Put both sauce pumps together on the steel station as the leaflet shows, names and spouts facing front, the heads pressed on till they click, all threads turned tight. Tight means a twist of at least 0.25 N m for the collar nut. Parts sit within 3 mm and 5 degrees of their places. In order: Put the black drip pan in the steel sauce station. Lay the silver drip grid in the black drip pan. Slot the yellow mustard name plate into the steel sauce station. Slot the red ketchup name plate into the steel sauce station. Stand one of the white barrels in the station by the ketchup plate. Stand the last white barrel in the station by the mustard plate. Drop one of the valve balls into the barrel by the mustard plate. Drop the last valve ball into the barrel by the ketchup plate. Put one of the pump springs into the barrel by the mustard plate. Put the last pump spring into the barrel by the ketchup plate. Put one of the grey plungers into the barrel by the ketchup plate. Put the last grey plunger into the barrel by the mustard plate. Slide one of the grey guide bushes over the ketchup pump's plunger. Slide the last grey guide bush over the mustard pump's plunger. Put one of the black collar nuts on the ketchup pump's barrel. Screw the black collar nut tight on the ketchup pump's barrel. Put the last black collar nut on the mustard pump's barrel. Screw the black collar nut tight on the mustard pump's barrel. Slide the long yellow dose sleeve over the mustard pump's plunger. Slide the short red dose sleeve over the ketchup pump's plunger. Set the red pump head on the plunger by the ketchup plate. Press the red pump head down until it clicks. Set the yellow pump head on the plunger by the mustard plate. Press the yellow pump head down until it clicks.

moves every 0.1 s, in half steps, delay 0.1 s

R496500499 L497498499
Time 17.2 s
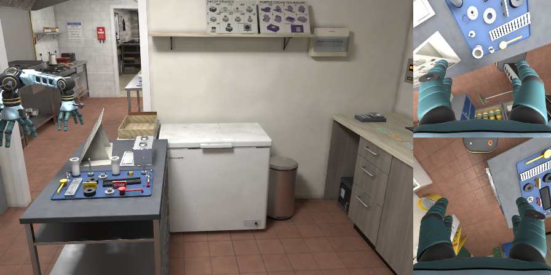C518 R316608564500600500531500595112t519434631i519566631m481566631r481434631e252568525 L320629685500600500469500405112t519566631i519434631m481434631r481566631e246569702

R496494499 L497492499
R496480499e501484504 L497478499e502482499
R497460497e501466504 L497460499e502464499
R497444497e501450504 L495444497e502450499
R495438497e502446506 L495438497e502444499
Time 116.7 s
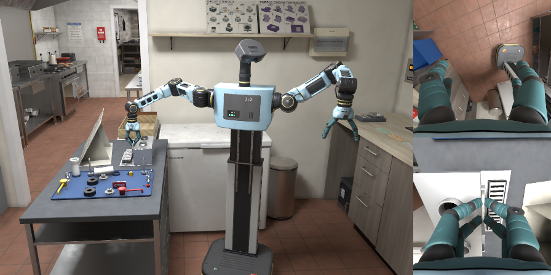C518 R389674744500600500400500490000t519495630i519509631m481508630r481494630e455592773 L647615602500600500404500527112t519566631i519434631m481434631r481566631e662556677

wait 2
Rt500514493i500476486m500476486r500522487
Rt500501500i500501500m500500501r500501500
Rt500498500i500502500m500502500r500498500
Rt500496500i500504500m500504500r500496500
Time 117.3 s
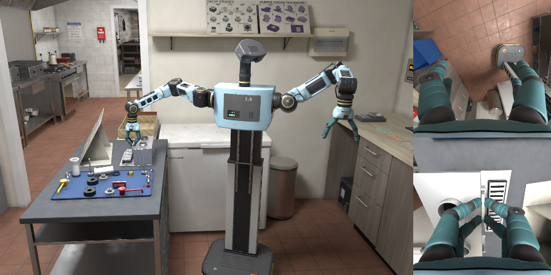C518 R389674744500600499400500490001t519493631i519510631m481510631r481493631e454592773 L647615602500600500404500527112t519566631i519434631m481434631r481566631e662556677

Rt500492499i500506499m500506499r500492499
Rt500491500i500506500m500507500r500492500
Rt500494500i500503500m500503500r500494500
hold
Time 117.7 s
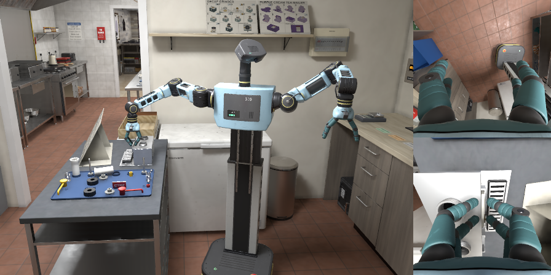C518 R389674744500600499400500490015t519485630i519516631m481516631r481486631e455592773 L647615602500600500404500527112t519566631i519434631m481434631r481566631e662556677

hold
hold
R500470487500494500500t500497500i500503500m500503500r500497500
R501444470500486500500
R500446435500468500500
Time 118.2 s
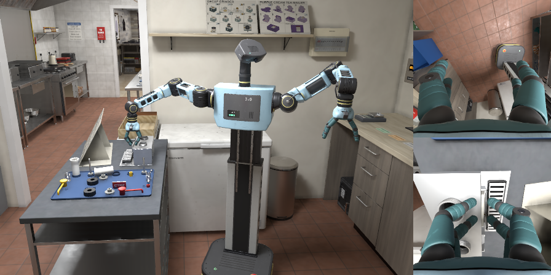C518 R389672743500600499401500489019t519483630i519517631m481517631r481483631e455592773 L647615602500600500404500527112t519566631i519434631m481434631r481566631e662556677

R501470399502450499500
R499498372502436499500e447508458
R497516360502430499500e437518447
R497524358500430500500
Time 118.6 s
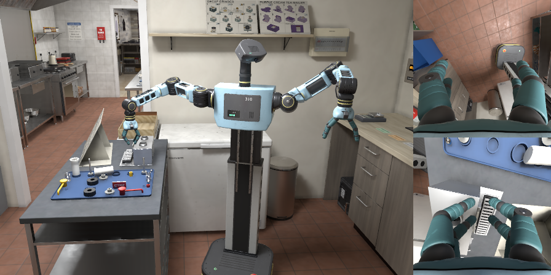C518 R389667727500600500407500463022t519481630i519519631m481519631r481481631e450590770 L647615602500600500404500527112t519566631i519434631m481434631r481566631e662556677

R499528360500430500500
R502528361498430501500
R502530361498430501500
R500530361498430501500
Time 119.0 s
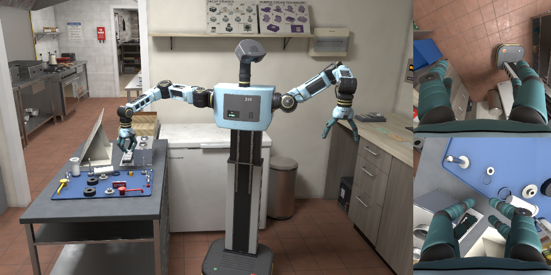C518 R388672704500600501429501430022t519481630i519519631m481519631r481481631e439593759 L646615602500600500404500527112t519566631i519434631m481434631r481566631e662556677

R499530360498430501500
R499530360500428500500
R500528361500428500500
R500528361498430501500
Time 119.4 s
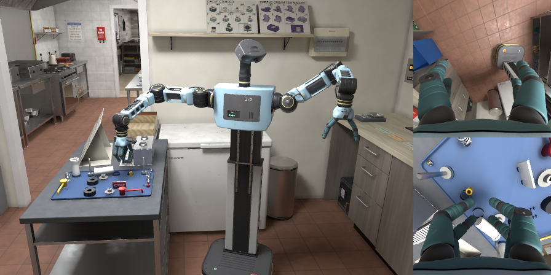C518 R388677681501600501462501407022t519481630i519519631m481519631r481481631e430596743 L646615602500600500404500527112t519566631i519434631m481434631r481566631e662556677

R500528363499432503500
R501524378499438503500
R501520399499448503500
R500512435499466503500
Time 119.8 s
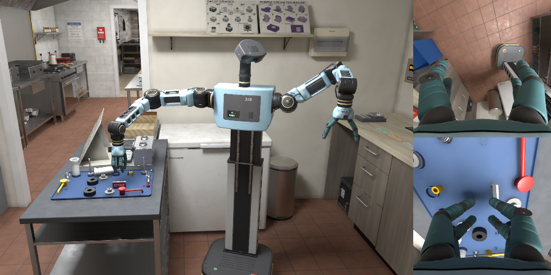C518 R388682660501600501499501400022t519481630i519519631m481519631r481481631e425601723 L646615602500600500404500527112t519566631i519434631m481434631r481566631e662556677

R500506468
hold
R501498502498498501500
R501498502
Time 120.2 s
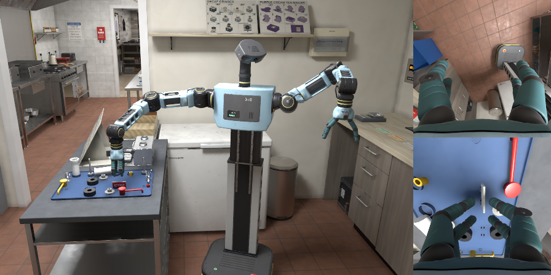C518 R388683653500600501510501401022t519481630i519519631m481519631r481481631e425603715 L647615602500600500404500527112t519566631i519434631m481434631r481566631e662556677

hold
hold
hold
hold
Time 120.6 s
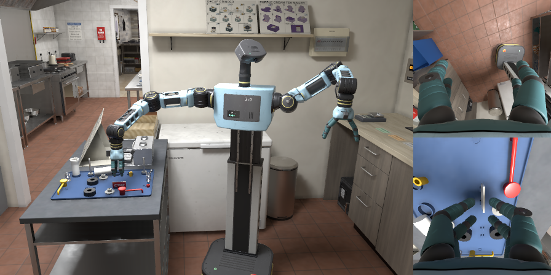C518 R388683653500600500510500401022t519481630i519519631m481519631r481481631e425603715 L647615602500600500404500527112t519566631i519434631m481434631r481566631e662556677

hold
hold
hold
R501498504
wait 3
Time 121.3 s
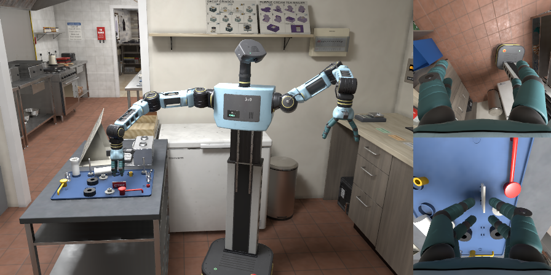C518 R387683654500600500510500401022t519481630i519519631m481519631r481481631e425603716 L647615602500600500404500527112t519566631i519434631m481434631r481566631e662556677

R502520506e499498492
R502542506
R502556506
R501558504
R501548502
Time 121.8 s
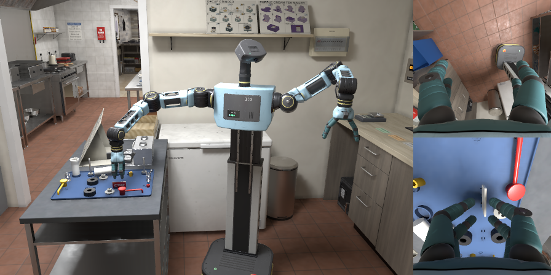C518 R388688654500600501510501401022t519481630i519519631m481519631r481481631e425603714 L647615602500600500404500527112t519566631i519434631m481434631r481566631e662556677

R501534502
R503520503
hold
hold
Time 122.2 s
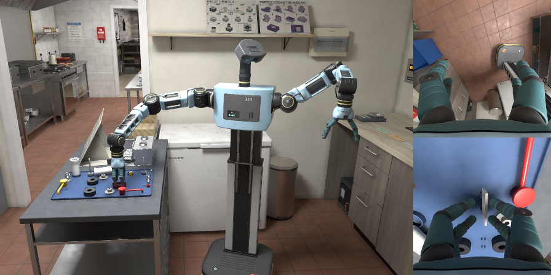C518 R388695654500600500510500401022t519481630i519519631m481519631r481481631e425605711 L646615602500600500404500527112t519566631i519434631m481434631r481566631e662556677

R501498502
hold
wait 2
Rt500504500i500495500m500495500r500504500
hold
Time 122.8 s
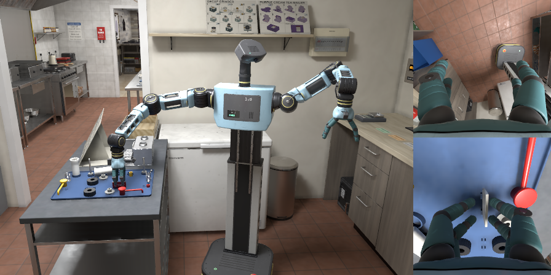C518 R388695654500600500510500401022t519481630i519519631m481519631r481481631e425605711 L647615602500600500404500527112t519566631i519434631m481434631r481566631e662556677

Ri500495500r500504500
Rt500504500i500495500m500495500r500504500
Ri500495500m500495500r500504500
Rt500504500i500495500m500495500r500504500
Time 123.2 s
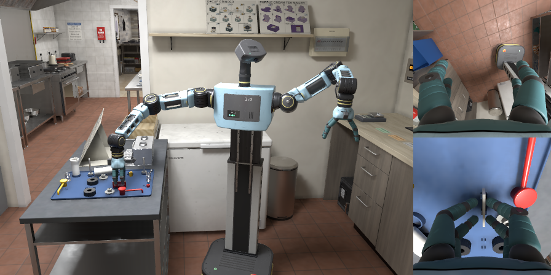C518 R388695654500600500510500401011t519486630i519513631m481513631r481486631e425605711 L647615602500600500404500527112t519566631i519434631m481434631r481566631e662556677

Rt500504500i500495500m500495500r500504500
Ri500495500m500495500r500504500
Rt500504500i500495500m500495500r500504500
Rt500504499i500492497m500493497r500507498
Rt500515492i500476486m500476486r500524487
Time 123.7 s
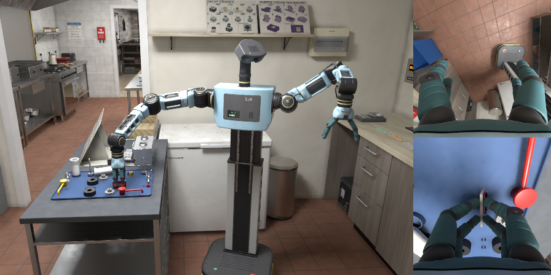C518 R388695654500600500510500401003t519490631i519508632m481508632r481489631e425605711 L647615602500600500404500527112t519566631i519434631m481434631r481566631e662556677

Rt500524485i500464472m500464472r500536473
Rt500527482i500461467m500461467r500539468
hold
Rt500525483
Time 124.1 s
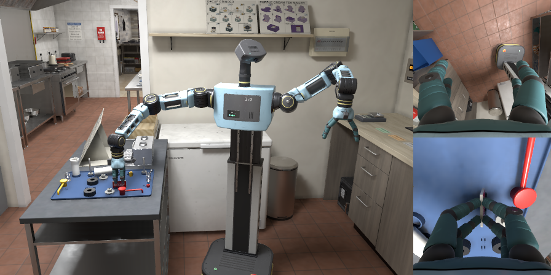C518 R388695654500600500510500401000t519492630i519506631m481506630r481492630e425605711 L647615602500600500404500527112t519566631i519434631m481434631r481566631e662556677

hold
hold
R502468512500504500500
R502438525500510500500
R499422557500520500500
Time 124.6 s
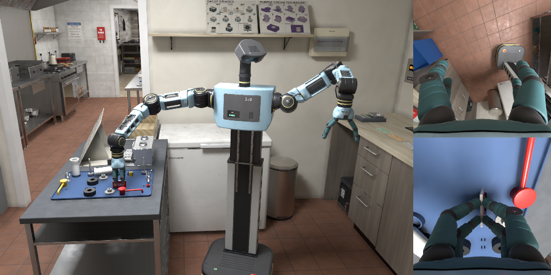C518 R388695654500600500510500401000t519492629i519506630m481506630r481492630e425605712 L647615602500600500404500527112t519566631i519434631m481434631r481566631e662556677

R498424587502532499500
R498438612504540499500
R499448622504546499500
R499456626504548499500
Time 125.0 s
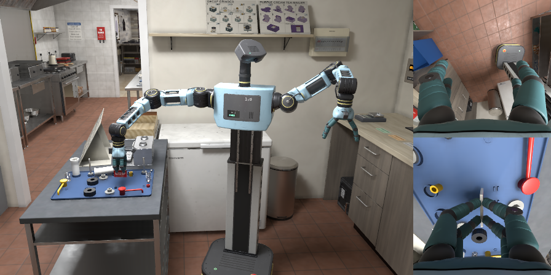C518 R387683666500600501495501400000t519492629i519506630m481506630r481492630e425600726 L647615602500600500404500527112t519566631i519434631m481434631r481566631e662556677

R499458628504548499500e529480602
R499458628504548499500e536484598
R500458630504548499500e543486593
R500460630503550497500e547486588
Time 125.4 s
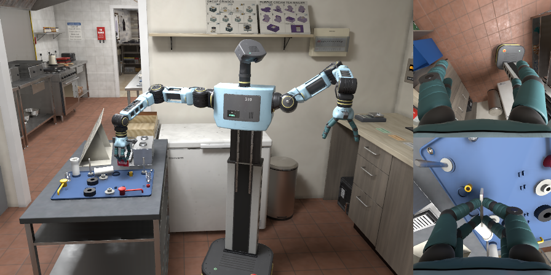C518 R387676686500600502469502405000t519492629i519506630m481506630r481492630e430596743 L646615602500600500404500527112t519566631i519434631m481434631r481566631e662556677

R500460630503550497500e549488581
R498460631503550497500
R500460630503548497500
R497460629503548497500
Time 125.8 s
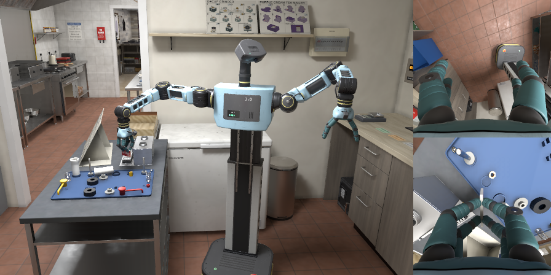C518 R387669707502600503444504417000t519492629i519506630m481506630r481492630e438594757 L647615602500600500404500527112t519566631i519434631m481434631r481566631e662556677

R499460628503548497500
R499462628503548497500t500524485
R499468628505548496500
R497476629503548497500e540492533
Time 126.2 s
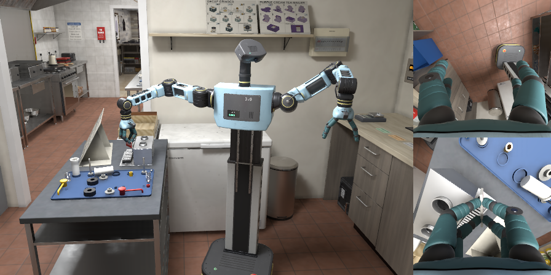C518 R386663728504600504424506435000t519492629i519506630m481506630r481492630e446591767 L647615602500600500404500527112t519566631i519434631m481434631r481566631e662556677

R497484629503548497500e536496528
R497492629503548497500e531502524
R499498628503548497500
R499500628503548497500
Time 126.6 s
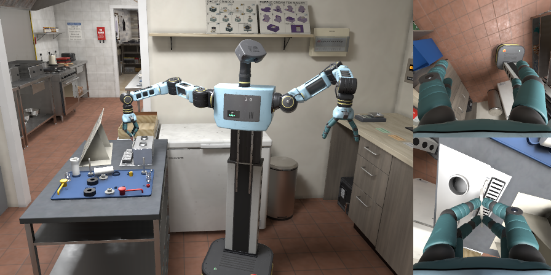C518 R386660749507600503410508458000t519492629i519506630m481506630r481492630e453590772 L647615602500600500404500527112t519566631i519434631m481434631r481566631e662556677

R498504625501546497500
R499518603501538497500
R499532576501528497500
R499530544502516499500
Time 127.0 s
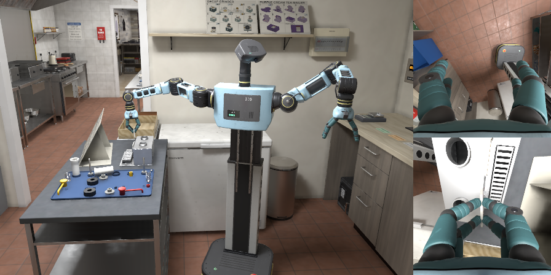C518 R386661769510599501402510483000t519492629i519506630m481506630r481492630e455592773 L647615602500600500404500527112t519566631i519434631m481434631r481566631e662556677

hold
hold
hold
hold
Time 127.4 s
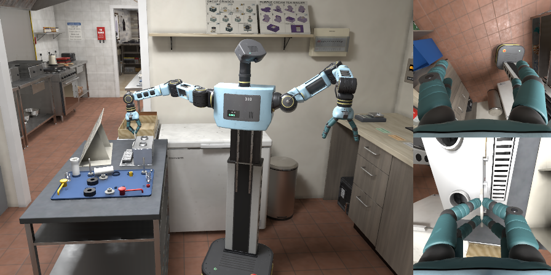C518 R385665774511599501401511490000t519492629i519506630m481506630r481492630e454594773 L646615602500600500404500527112t519566631i519434631m481434631r481566631e662556677

R502500499
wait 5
R501498497
hold
R501500497
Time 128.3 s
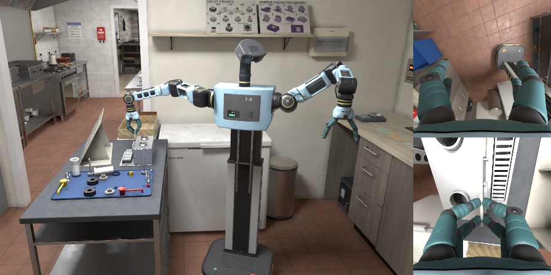C518 R385665774511599501401511489000t519492629i519506630m481506630r481492630e454594773 L647615602500600500404500527112t519566631i519434631m481434631r481566631e662556677

hold
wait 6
R502504499499500511500
R501510497500500519500
R503514497498500521500
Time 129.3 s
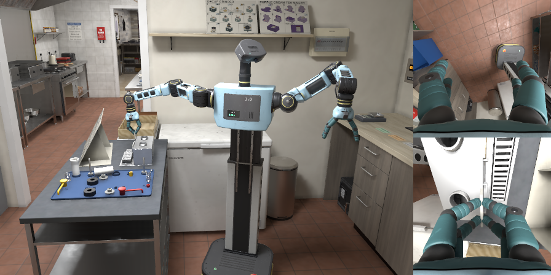C518 R385665774510600501401510489000t519492629i519506630m481506630r481492630e455594774 L647615602500600500404500527112t519566631i519434631m481434631r481566631e662556677

R503514497499500517500
R504516499
R502516499499500504500t500523486i500462467m500461466
hold
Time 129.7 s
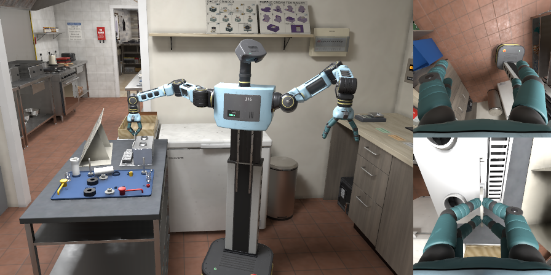C518 R386667773499600501401499489000t519492629i519506630m481506630r481492630e460594777 L647615602500600500404500527112t519566631i519434631m481434631r481566631e662556677

hold
hold
hold
R500512500
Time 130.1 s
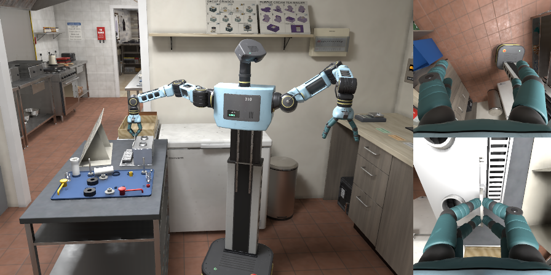C518 R386669773499600501401499489000t519492629i519506630m481506630r481492630e460595777 L647615602500600500404500527112t519566631i519434631m481434631r481566631e662556677

R500524500
R500528500
R500524500
R500514500
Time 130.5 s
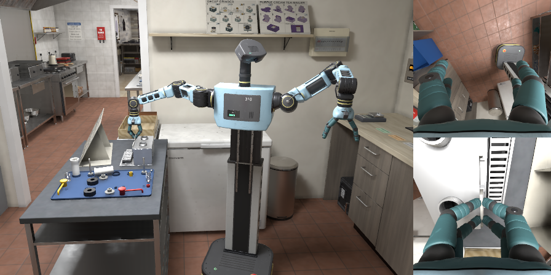C518 R386672774499600501401499490000t519492629i519506630m481506630r481492630e460596777 L647615602500600500404500527112t519566631i519434631m481434631r481566631e662556677

hold
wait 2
Rt500518491i500469477m500468477r500531479
Rt500506497i500488494m500488494r500512494
Rt500499500i500501500m500501500r500499500
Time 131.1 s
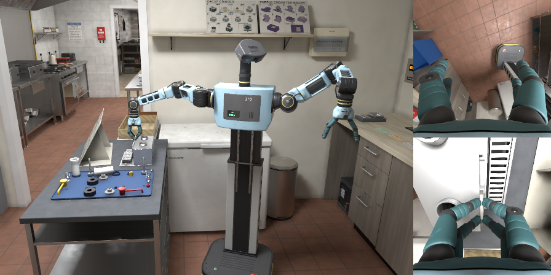C518 R386674774499600501401499490000t519492629i519506630m481506631r481492630e459597776 L647615602500600500404500527112t519566631i519434631m481434631r481566631e662556677

Rt500497500i500503500m500503500r500497500
Rt500496500i500504500m500504500r500495500
hold
Ri500504500m500504500
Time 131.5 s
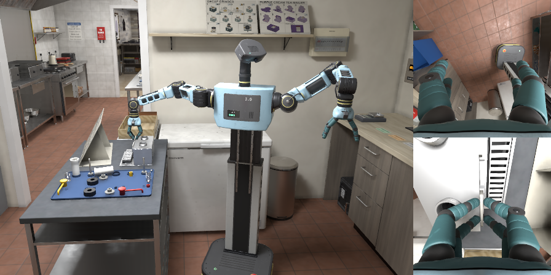C518 R385674774499600501401499489006t519488630i519510631m481510631r481488630e459597776 L647615602500600500404500527112t519566631i519434631m481434631r481566631e662556677

Rt500499501i500505500m500505500r500498500
Rt500498501r500498500
Rt500498501r500498501
Rt500498501
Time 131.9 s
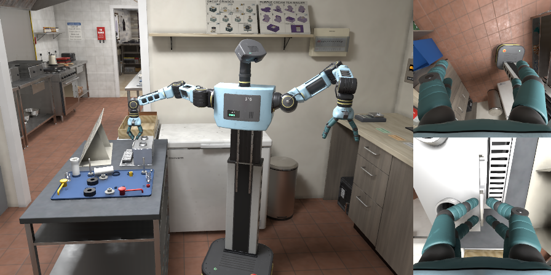C518 R385674774499600501401499489013t519486630i519515631m481515631r481485630e459597776 L647615602500600500404500527112t519566631i519434631m481434631r481566631e662556677

Ri500501500m500501500
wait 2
R502468493498496501500t500488500i500512500m500512500r500488500
R501434485498490501500t500482500i500518500m500518500r500482500
R502408461496474499500m500516500
R505400436492458496500
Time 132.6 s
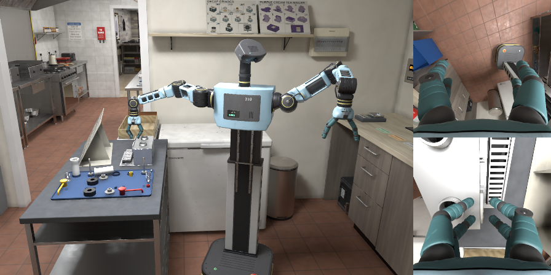C518 R385670773498600500401498488033t519475631i519524631m481524631r481476632e460595777 L646615602500600500404500527112t519566631i519434631m481434631r481566631e662556677

R505402412488442495500
R507408397487432494500
R509412390485426492500
R510414388486424490500
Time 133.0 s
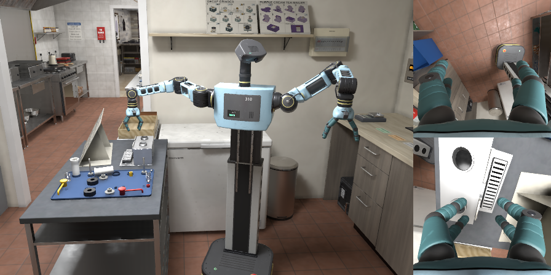C518 R386654761501600495408499461051t519467631i519533631m481533631r481466631e460590777 L647615602500600500404500527112t519566631i519434631m481434631r481566631e662556677

R512414387486422488500
R515414388488422487500
R516418392489424487500
R514426401491432486500
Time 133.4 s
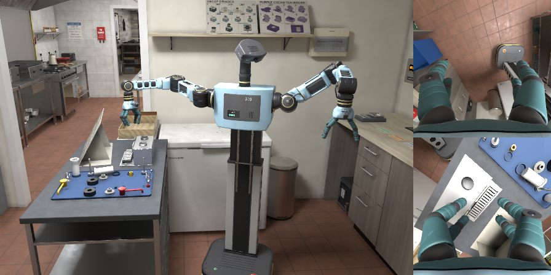C518 R388640743509599490432499426051t519466631i519534631m481533631r481466631e455587773 L647615602500600500404500527112t519566631i519434631m481434631r481566631e662556677

R511448429494452489500
hold
R504488486
hold
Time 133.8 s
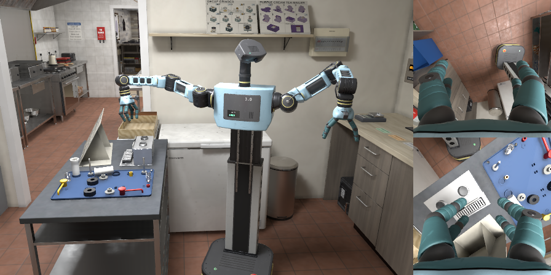C518 R390630730518598491457500410051t519466631i519534631m481533631r481466631e448585768 L646615602500600500404500527112t519566631i519434631m481434631r481566631e662556677

hold
hold
B502497500
B506487500
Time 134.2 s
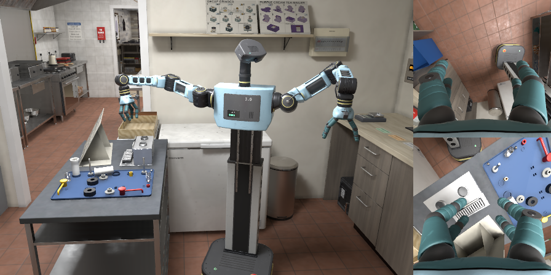C518 R390630730519598491458500409051t519466631i519534631m481533631r481466631e448585767 L647615602500600500404500527112t519566631i519434631m481434631r481566631e662556677

B512473500
B518460499
B523452499
B525448499
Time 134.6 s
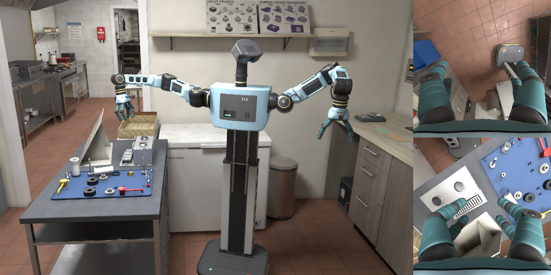C518 R381629728518598491458499409051t519466631i519534631m481533631r481466631e437585765 L638616601499600500404499527112t519566631i519434631m481434631r481566631e651556675

B524448499
B521454499
B517465499
B511478500
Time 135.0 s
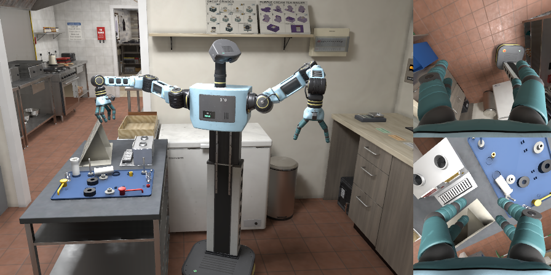C518 R355631724519598491458500409051t519466631i519534631m481533631r481466631e415585762 L611615596501600500404500528112t519566631i519434631m481434631r481566631e628556671

hold
hold
hold
hold
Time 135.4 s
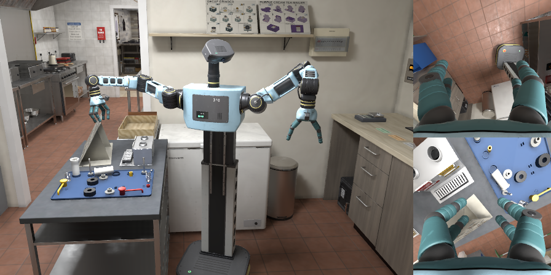C518 R350630723519598491458500409051t519466631i519534631m481533631r481466631e409585762 L606615595500600500404500528112t519566631i519434631m481434631r481566631e622556670

hold
hold
hold
hold
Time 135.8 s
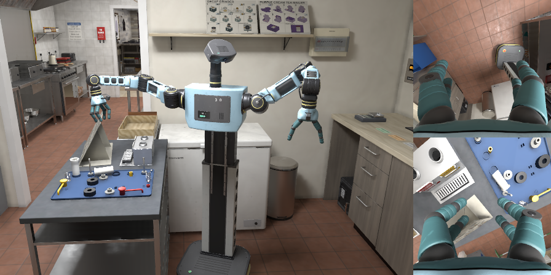C518 R350630724519598491458500409051t519466631i519534631m481533631r481466631e409585761 L606615595500600500404500528112t519566631i519434631m481434631r481566631e622556670

hold
R504498501
hold
hold
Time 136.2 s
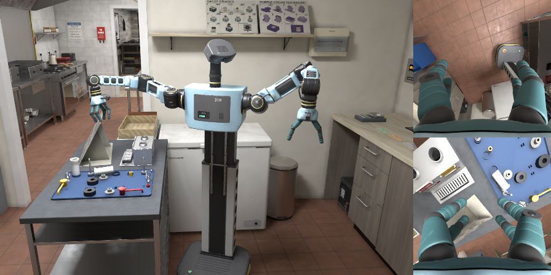C518 R351630724518598491458500409051t519466631i519534631m481533631r481466631e409585761 L607615595500600500404500528112t519566631i519434631m481434631r481566631e622556670

R503522476499484496500
R506546452498468494500
R508580434498456492500
R509606430497454490500
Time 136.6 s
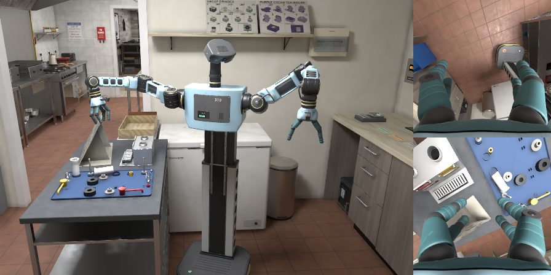C518 R351633721520598492464500407051t519466631i519534631m481533631r481466631e407586760 L607615595500600500404500528112t519566631i519434631m481434631r481566631e622556670

R510624432497454490500
R510630434499454492500
R511630436499456492500
R509630436499456492500
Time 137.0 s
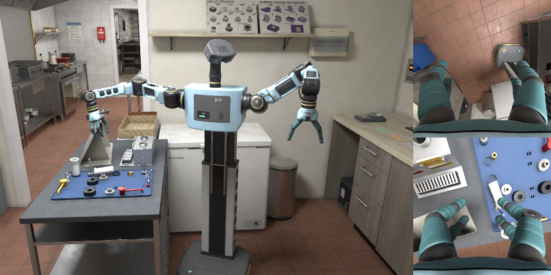C518 R352651709528596497490500401051t519466631i519534631m481533631r481466631e400590753 L606615595500600500404500528112t519566631i519434631m481434631r481566631e622556670

R509632436499456492500
R509630436500458494500
R509618449501464496500
R507600462499474498500
